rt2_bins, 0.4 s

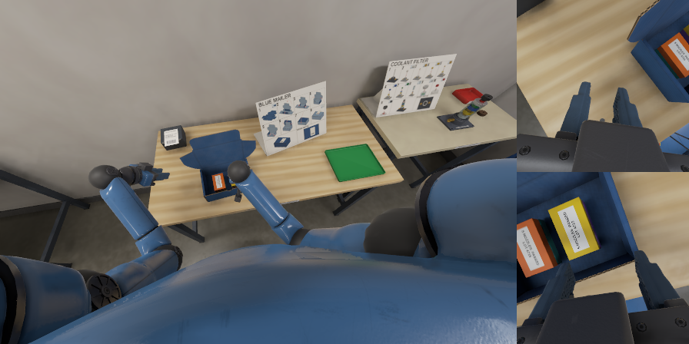R 464 -6 122, 35 -3 -94, -9 -100 0, 74. L 526 332 176, 46 -34 -82, -64 -77 -4, 30. Base. Head -10 60. Camera 91 -11 826, 49 -9 -87, -18 -98 0

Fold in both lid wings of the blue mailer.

0 128 128 128 128 128 128 56 128 128 128 128 128 128 173 112 148 112 128 128
